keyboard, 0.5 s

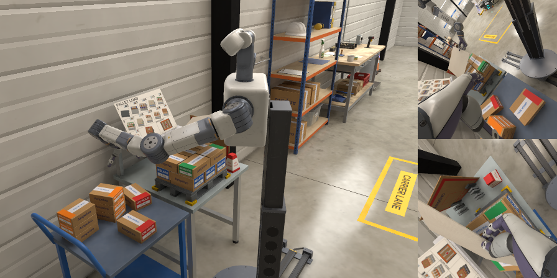R 34 833 2014, -85 18 50, 27 96 10, 0, tips 14 39 124, 23 51 125, 4 52 124, -10 43 56, -22 42 50. L -410 772 1447, -9 99 9, -79 -2 -61, 96, tips 15 28 114, 21 -121 114, 4 -122 115, -13 -122 112, -28 -118 91. Base. Camera 1202, 0 41 91, 100 1 0

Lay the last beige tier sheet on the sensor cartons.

R> a11 f70 s113 k2 e5 j13
